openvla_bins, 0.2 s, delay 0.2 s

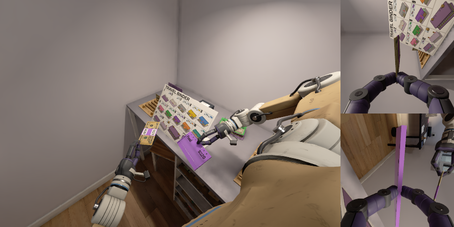R 144 142 614, -85 52 9, -44 -59 -68, 0, tips 0 -5 145, 0 10 146. L -134 129 539, 15 -61 78, 4 79 61, 0, tips 0 6 144, 0 -6 146. Base. Head -40 39. Camera 668, 0 -77 -63

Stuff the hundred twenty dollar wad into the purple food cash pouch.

106 116 117 122 140 174 0 128 128 128 128 128 128 128 128 128 128 128 128 0 128 128 128 128 128 128 128 128 128 128 128
